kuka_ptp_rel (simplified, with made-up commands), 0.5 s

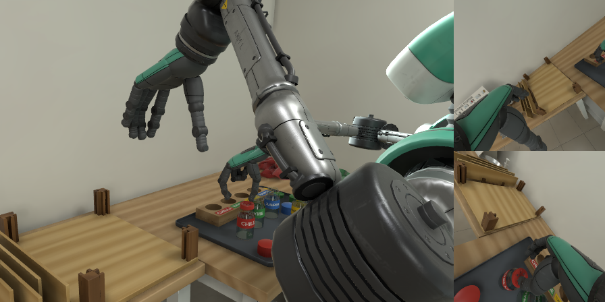R joints 94 30 -80 108 -121 75 -127, 506 24 119, 0 -1 -100, 90 43 0, 45, tips 15 17 124, 24 77 126, 6 77 126, -10 41 62, -22 40 56. L joints 26 95 25 116 97 -93 28, 397 368 335, 0 0 -100, -100 0 0, 96, tips 15 12 123, 21 -106 124, 4 -106 125, -13 -107 122, -28 -104 102. Torso joints 227. Base. Camera 7 745 449, 59 -77 -24, -79 -62 5

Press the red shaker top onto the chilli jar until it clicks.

R: PTP_REL {A1 -1.61, A2 -0.91, A3 -1.36, A4 -2.17, A5 -1.56, A6 -2.24, A7 -0.80}
R: SET_ring({ring_x 0.0, ring_y -0.1, ring_z 2.1})
R: SET_little({little_x -0.2, little_y 0.1, little_z 0.9})
L: PTP_REL {A1 -0.38, A2 0.45, A3 -0.14, A4 -0.28, A5 0.17, A6 0.54, A7 -0.12}
